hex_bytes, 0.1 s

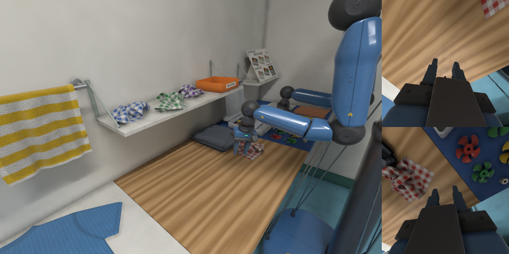R 510 494 1031, -10 99 8, 96 7 29, 35. L 206 472 736, -12 99 10, 99 12 -4, 38. Base. Camera 1408, -3 41 91, 100 6 0

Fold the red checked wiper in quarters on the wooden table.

8067EC8117F77F37179F782C81980F7EE7F783F979800800800
